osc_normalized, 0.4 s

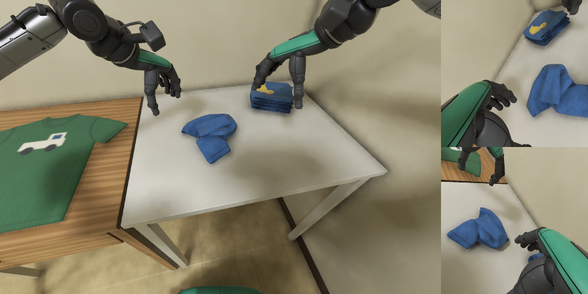R 543 -131 201, -1 0 -100, 73 68 0, 96, tips 15 -12 123, 21 106 124, 4 106 125, -13 107 122, -28 104 102. L 562 138 170, -1 0 -100, -92 38 1, 73, tips 15 -3 124, 21 -90 125, 4 -91 125, -12 -91 122, -28 -96 107. Base. Head 0 34. Camera 186 0 406, 68 0 -74, 0 -100 0

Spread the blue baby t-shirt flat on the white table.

[0.000, 0.000, 0.000, 0.000, 0.000, 0.000, -1.00, 0.000, 0.000, 0.000, 0.000, 0.000, 0.000, 0.000, 0.000, 0.000, 0.000, 0.000, 0.000, 0.000, 0.000, 0.000, -0.088, -0.247, -0.176, 0.001, -0.007, 0.371, 0.00, 0.000, -0.044, 0.000, 0.000, 0.036, 0.000, 0.000, 0.027, 0.000, 0.000, 0.053, 0.000, 0.005, 0.087, 0.011, 0.000, 0.000, 0.000, 0.000, 0.000]
